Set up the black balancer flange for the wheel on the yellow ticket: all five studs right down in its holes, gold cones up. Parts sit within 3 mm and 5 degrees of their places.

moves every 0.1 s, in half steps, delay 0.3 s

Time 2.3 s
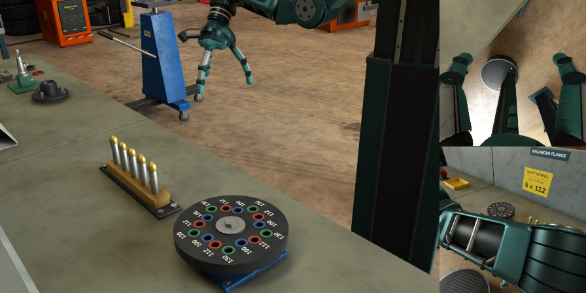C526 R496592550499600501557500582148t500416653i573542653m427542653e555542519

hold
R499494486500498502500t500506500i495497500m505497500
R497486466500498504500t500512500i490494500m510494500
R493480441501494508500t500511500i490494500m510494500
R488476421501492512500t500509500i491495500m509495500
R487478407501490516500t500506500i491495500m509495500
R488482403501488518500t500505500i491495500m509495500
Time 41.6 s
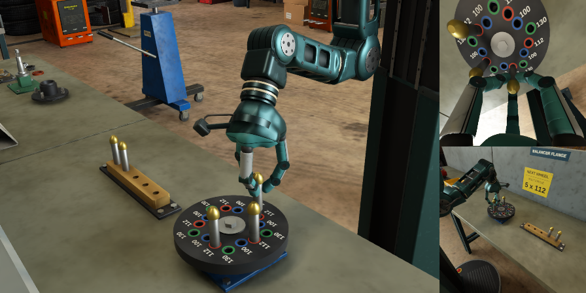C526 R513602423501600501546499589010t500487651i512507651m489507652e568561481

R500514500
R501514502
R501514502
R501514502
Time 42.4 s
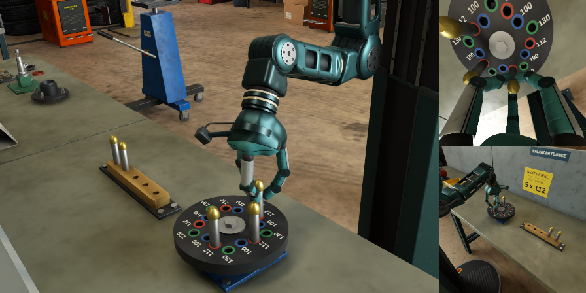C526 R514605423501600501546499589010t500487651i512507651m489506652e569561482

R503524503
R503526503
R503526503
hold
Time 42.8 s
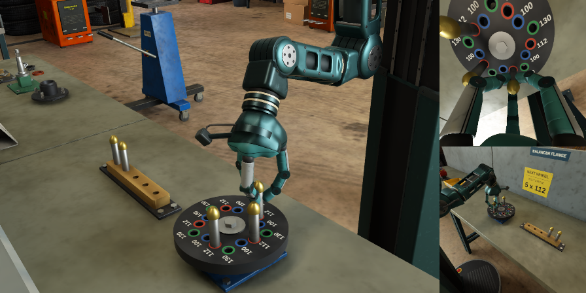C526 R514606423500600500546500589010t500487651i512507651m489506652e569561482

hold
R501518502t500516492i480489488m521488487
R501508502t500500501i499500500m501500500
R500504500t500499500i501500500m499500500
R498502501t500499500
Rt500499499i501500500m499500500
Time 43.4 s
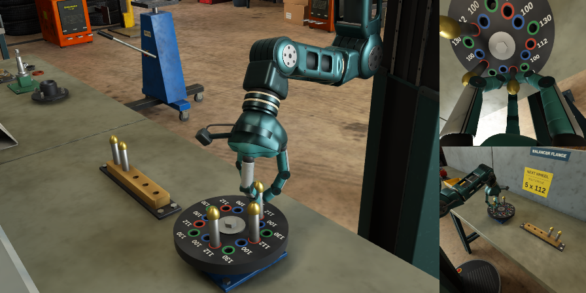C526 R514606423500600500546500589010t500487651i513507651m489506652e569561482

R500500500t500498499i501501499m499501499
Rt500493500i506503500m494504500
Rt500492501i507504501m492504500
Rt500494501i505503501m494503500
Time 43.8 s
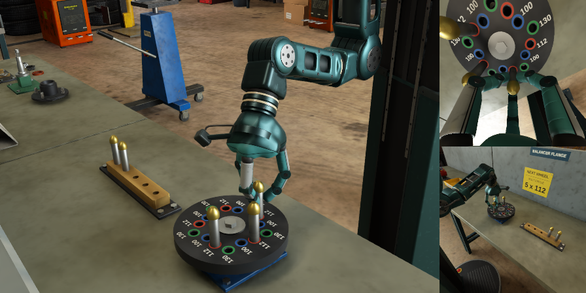C526 R513606423501600501546499589015t500485652i514508652m486508652e569561482

R500496500i502501501
R500476500
R498452501
R488444510500502500500m500500501
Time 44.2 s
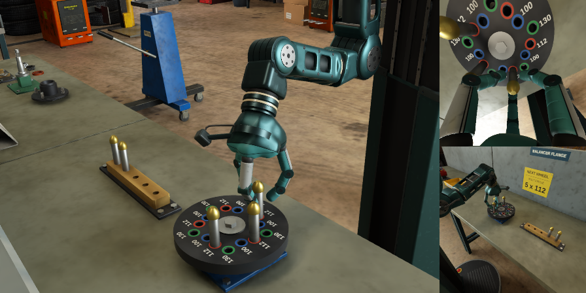C526 R513606423501600501546499589028t500478652i520511652m481511652e569561482

R475448523500504500500
R454462541500508500500
R435478557500512500500
R423492567500516500500
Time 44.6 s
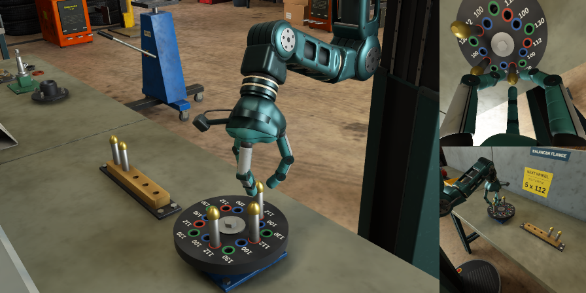C526 R513598423501600501546499589031t500476652i521512652m479512652e567562480

R418500571502518499500
R417504572501518502500
R420504572501520502500
R420504572501522502500
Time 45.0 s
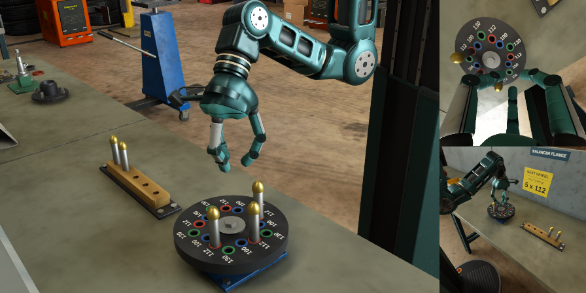C526 R500593434501600500554500584031t500476652i521512652m479512653e563562476

R418504571501522502500
R418506571501522502500
R420504572501522502500
R420504572501520502500
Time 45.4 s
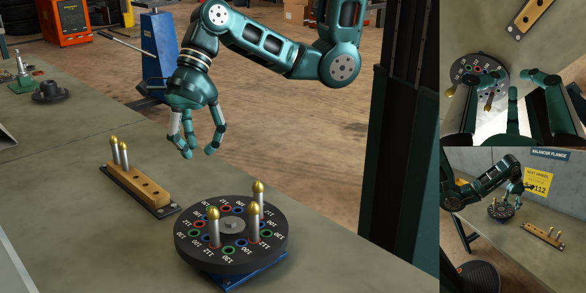C526 R483593449501600500565500576031t500476652i521512652m479512653e554562473

R418504571501520502500
R418504571501520502500
R421506571500518500500
R423512570500516500500
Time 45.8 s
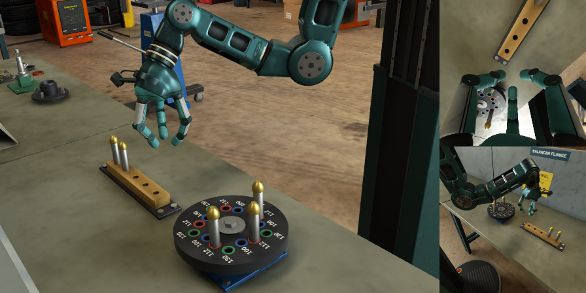C526 R468594463501600500575500566031t500476652i521512652m479512653e541560475

R424520566501514502500
R440534553501510502500
R458546537
R478556518501502502500
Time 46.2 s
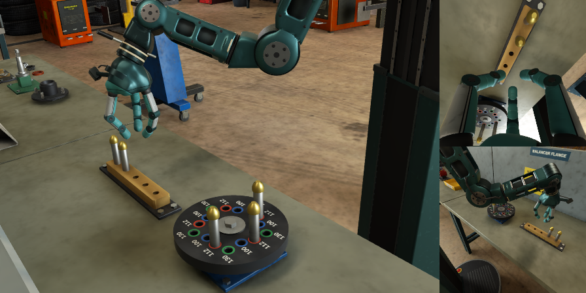C526 R449596480501600499584499554031t500476652i521512652m479512653e526555480

R494558505
R500550500
R502536499
R500518500
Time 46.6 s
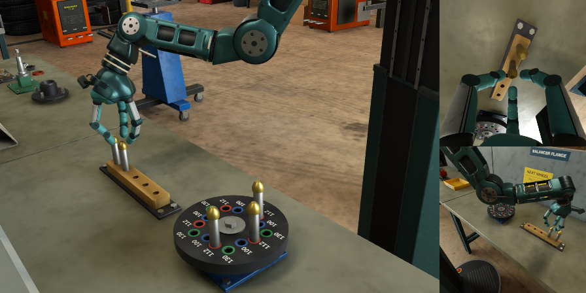C526 R439605488501600500587499550031t500476652i521512652m479512653e518550483

hold
hold
hold
Rt500504500i496498500m505497500
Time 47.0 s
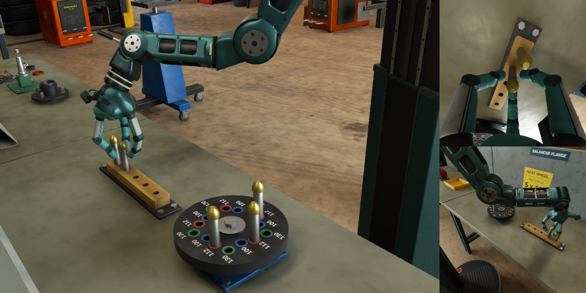C526 R439613488501600500587499550031t500476652i521512652m479512653e518550483

hold
Rt500504500i496497500m505497500
Rt500504500i495497500m505497499
Rt500504500m505497500
Rt500504500i495497500m505497500
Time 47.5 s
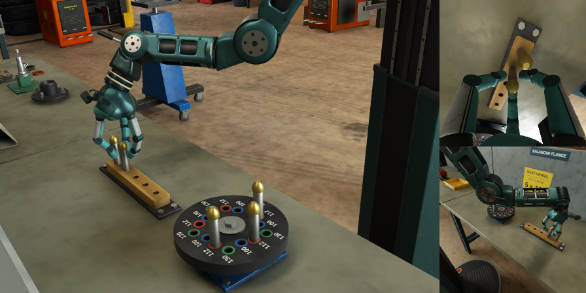C526 R439613488500600500587500550025t500479652i518511653m482510653e519550483

Rt500504500i495497500m505497500
Rt500501500i498499499m502499499
Rt500512493i484491489m517490489
R500502500t500524486i471483477m530483476
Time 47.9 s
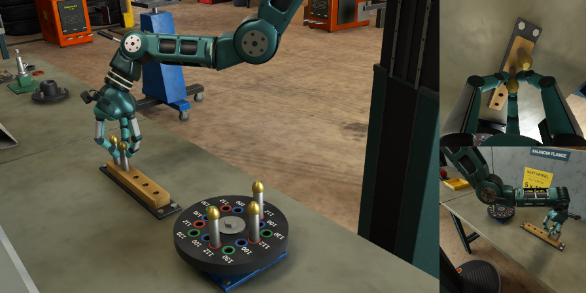C526 R439613488500600500587500550015t500483652i514508653m487508653e519550483

Rt500531479i464479466m537478465
Ri465480468m536479466
R500486500t500524484i470483476m531482474
R500462500t500521488i475485482m527484480
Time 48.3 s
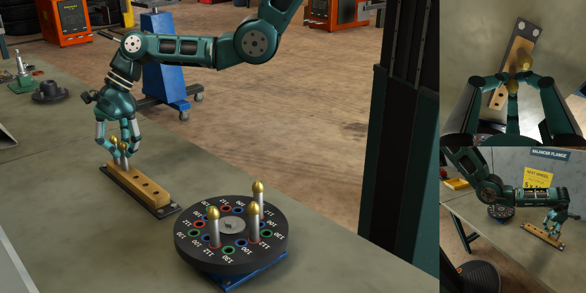C526 R439613488501600500587500550011t500485652i512507652m489507652e519550483

R502440496
R508428488500496500500
R520428471500492500500t500524485i471483477m530482475
R536440449500490500500t500527483i468481473m533480471
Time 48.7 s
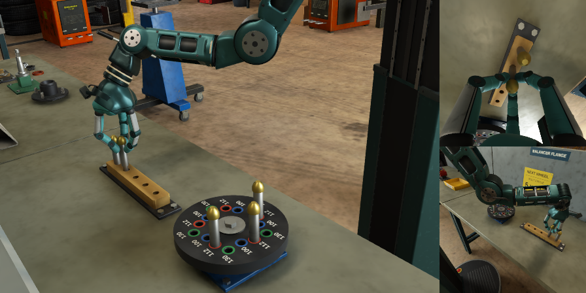C526 R439608488500600500587500550011t500485651i512507651m489507652e519551483

R549456431500486500500t500529480i465480469m536479467
R556470420500484500500
R557482416499482498500
R558492413499482498500
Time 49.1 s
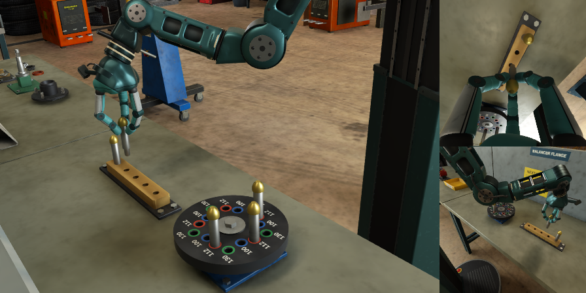C526 R443596482500600500584500554011t500485651i511507651m489506652e522552481

R558496413499480498500
R559500415500480500500
R559500415500480500500
R559500415499480498500
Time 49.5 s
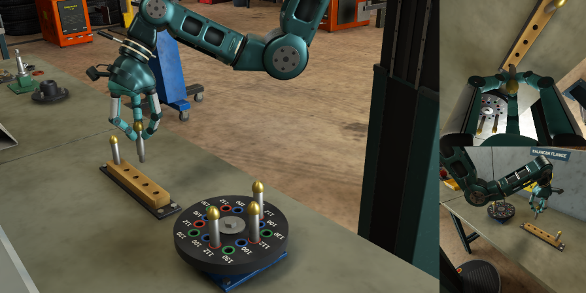C526 R456591463500600500576500565010t500486651i511507651m489506652e531557475

R559500415499482498500
R559500415499482498500
R557500416500484500500
R554502418498486501500
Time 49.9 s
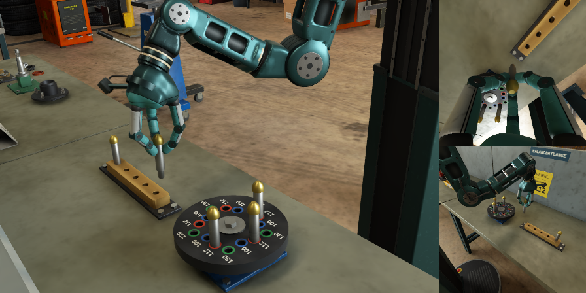C526 R469592444500600500566500575010t500486651i511507651m489506652e539559470

R549508428497490500500
R541516440499492498500
R529524457
R515528477
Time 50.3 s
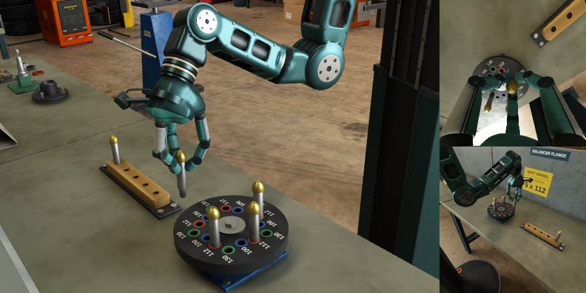C526 R481592427499600500557500582010t500486651i511507651m489506652e546560468

R506526492
R502514499
R500506500
hold
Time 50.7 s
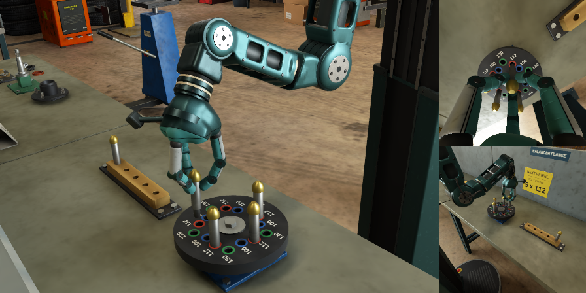C526 R486597419500600500555500584010t500486651i511507651m489506652e549561467

hold
hold
R501500502499500498500
R500502503497500497500
R500506503499500496500
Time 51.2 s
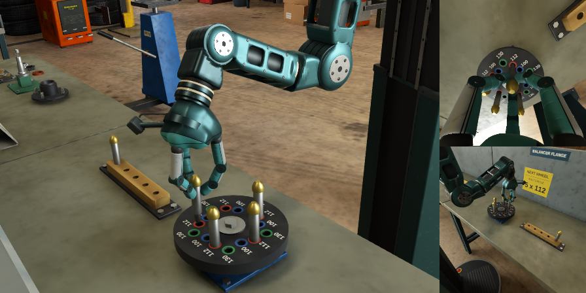C526 R486599419500600500555500584010t500486651i511507651m489506652e549561467

R498508501
R500510500i466480470m536478467
R502510499m536478467
R502508499m536478467
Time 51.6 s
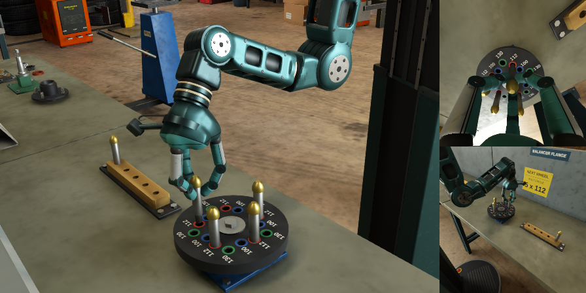C526 R486600419502600499555500584010t500486651i511507651m489506652e549561467

R500508500m536478467
R501510502m536478466
R501512502m536478466
R500512500m536478467
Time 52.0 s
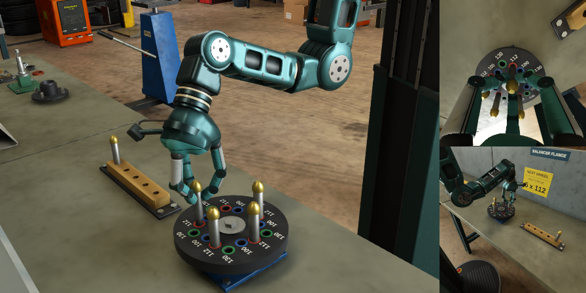C526 R486602419502600499555499584010t500486651i511507651m489506652e549561467

R500512500m536478466
R501512502m536478466
R501512502m536478466
R501512502m535478466
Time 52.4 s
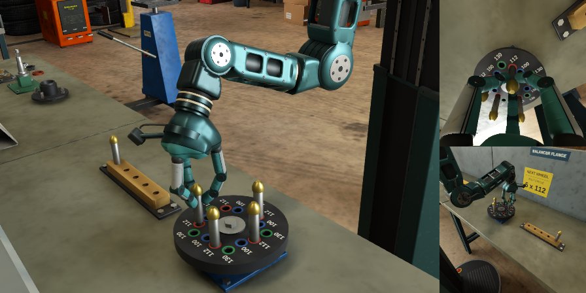C526 R486604419502600499555499584010t500486651i511507651m489506652e550561468

R500514500m535478466
R501514502m535478467
R503518503i466480471m535478467
R503522503m535478467
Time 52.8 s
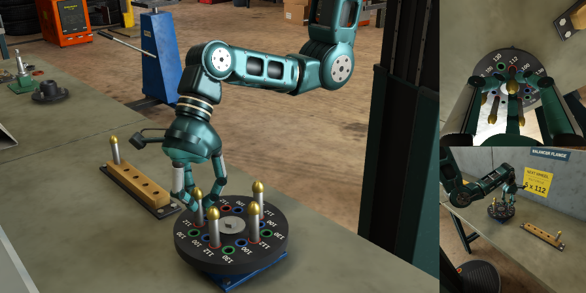C526 R486606419502600499555500584010t500486651i511507651m489506652e550561468

R504526502i465480469
R504528502
hold
hold
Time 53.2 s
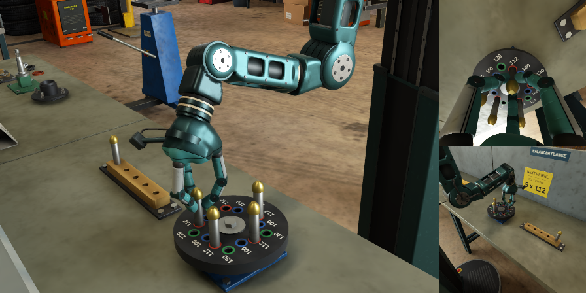C526 R486606419501600498555501584010t500486651i511506651m489506651e550561468

R501518502t500515492i480489487m520488487
R500508500t500500501i499500500m501500500
R500504500t500499500i501500500m499500500
R500502500t500499500i501500500m499500500
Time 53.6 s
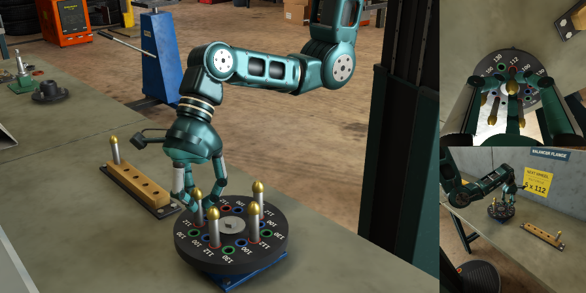C526 R486606419501600498555501584010t500486651i511506651m489506651e551561468

R500500500t500499499i501501499m499500499
Rt500498499m499501499
Rt500494500i506504500m494504500
Rt500492501i506504501m493504501
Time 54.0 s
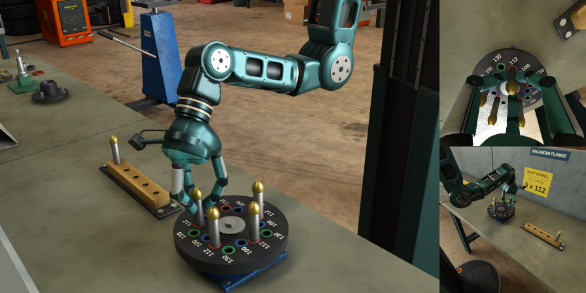C526 R486606419502600499555499584015t500483651i513508651m487508652e550561468

R499496498t500495502
R499476498t500499501
R498454501i501501501
R493444511
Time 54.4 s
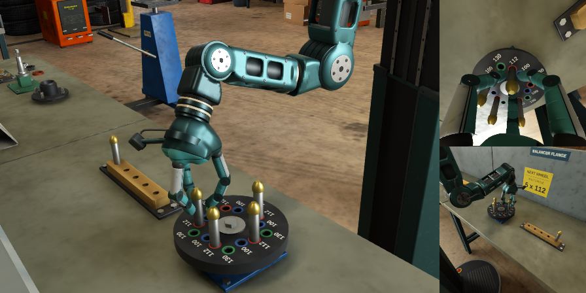C526 R486606419502600499555499584028t500476652i518511651m481511652e550561468

R484448524500504500500
R467462548500506500500
R453478568500508500500
R443492581500510500500
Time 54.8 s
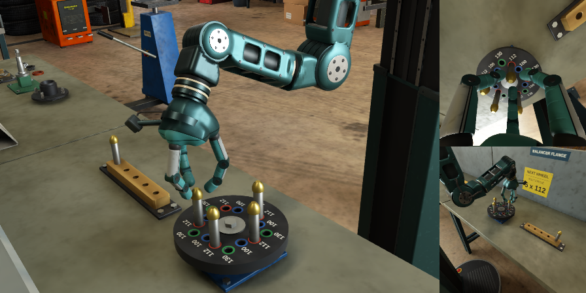C526 R485597421502600499555500584030t500476652i520512652m480512652e549561467

R441500585500512500500
R440504587503512500500
R440504587503512500500
R440504587501514502500
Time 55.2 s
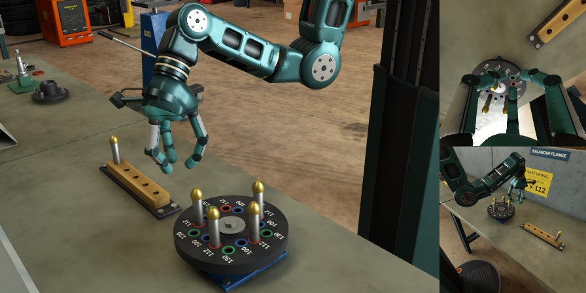C526 R477593433502600498559500580030t500477652i520512652m479512652e544560468

R440506587501514502500
R440506587501514502500
R440504587501514502500
R441504585501514502500
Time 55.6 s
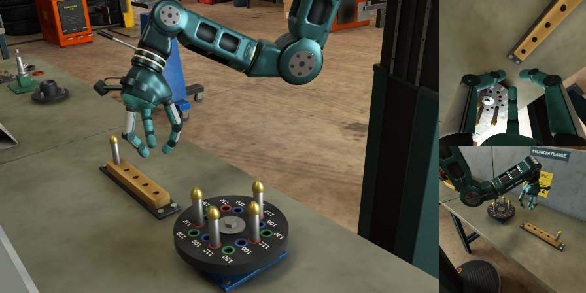C526 R464593451502600499567500574030t500477652i520512652m479512652e537558472

R441504585501514502500
R441504585501512502500
R441506585501510502500
R441512583501510502500
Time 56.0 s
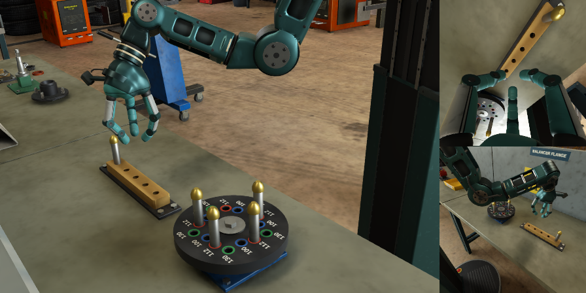C526 R451595470501600499574500567030t500477652i520512652m479512652e527555477

R445522577501510502500
R457536561
R472548541501502502500
R485556520
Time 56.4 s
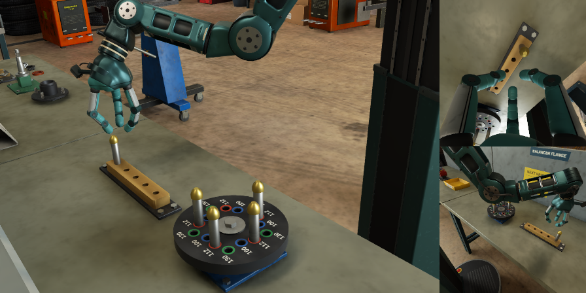C526 R437597490501600499580500560030t500477652i520512652m479512652e516549484

R495556507
R502548499
R502534499
hold
